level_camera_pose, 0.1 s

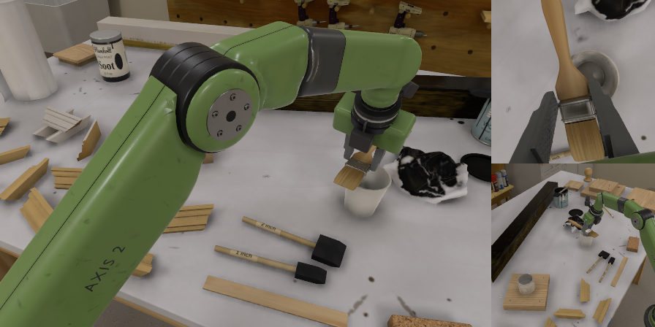R 212 384 475, 15 94 32, 81 7 -58, 39. Camera 504, 0 64 77, 100 0 0
R553596369515594532581507442039

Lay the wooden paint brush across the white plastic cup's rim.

R557600366515594532581507442029
